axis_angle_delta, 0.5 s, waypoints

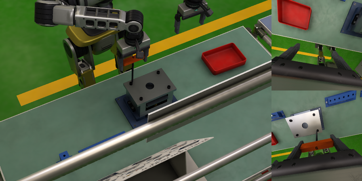R 446 -114 1185, 0 0 -100, -10 -99 0, 89. L 370 221 1134, 0 0 -100, -11 -99 0, 110. Base. Camera 1295 -699 2374, -49 35 -80, 56 83 2

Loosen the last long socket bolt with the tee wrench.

right position: -0.2 -0.4 -0.5; rotation: -0.39 0.91 -0.13 0.1; gripper: 7.9
left position: 0.0 0.0 0.0
